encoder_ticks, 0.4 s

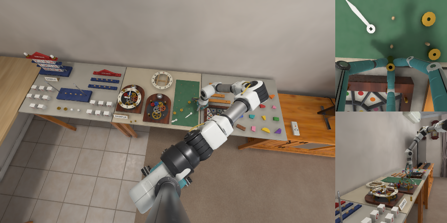R joints 17 95 -70 89 -83 38 -115, 253 -594 48, 0 0 -100, 30 -95 0, 12, tips 0 -13 199, 9 6 200, -11 6 199. Torso joints 507. Base. Head -39 67. Camera 18 -50 1228, 30 -24 -92, -62 -78 0
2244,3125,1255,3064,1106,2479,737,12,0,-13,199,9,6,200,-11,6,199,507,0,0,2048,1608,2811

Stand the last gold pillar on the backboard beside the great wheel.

2251,3147,1273,3104,1085,2502,773,0,0,-2,195,-6,-3,193,4,-2,193,508,0,0,2048,1609,2811
